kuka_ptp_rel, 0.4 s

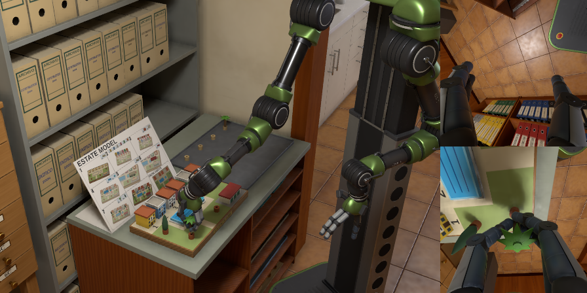R joints -17 27 48 -42 -70 -90, 620 -125 868, 0 0 -100, -51 86 0, 0, tips 0 -9 145, 12 5 146, -12 11 146. L joints -3 -41 125 0 -99 3, 236 216 923, 43 0 -90, -90 1 -43, 126, tips 0 75 145, 12 -74 147, -12 -74 147. Torso joints 792. Base. Camera 1261 1211 2095, -42 -74 -52, -87 49 0

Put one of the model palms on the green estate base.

R: PTP_REL {A1 0.06, A2 -0.14, A3 0.09, A4 -0.01, A5 0.07, A6 -0.01}
R: GRIP(0.6)
